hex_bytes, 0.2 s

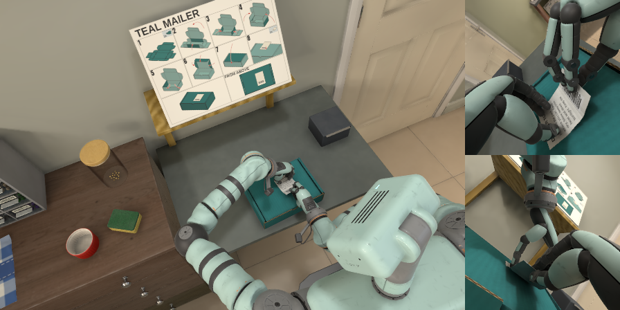R 81 1022 502, -33 64 69, -18 -76 62, 0, tips 12 33 104, 17 41 105, 3 44 105. L 57 1039 554, 3 100 2, -87 3 -49, 22, tips 12 -22 104, 18 -56 105, 3 -56 105. Base. Camera 1876, -10 84 54, 99 12 0

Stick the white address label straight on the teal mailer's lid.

8037FF7FB800800800FFF8008008008008008008008008008067FD8318047FB7DFB96800800800800800800800800800800800800
